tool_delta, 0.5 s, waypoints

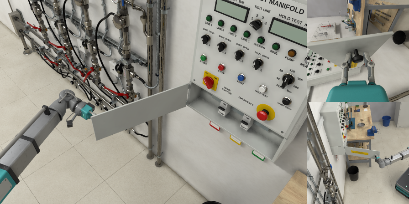R -225 881 779, 83 26 -49, -22 97 13, 27. Camera 2020, 0 70 72, 100 0 0

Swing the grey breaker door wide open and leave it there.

R500501501499500500519
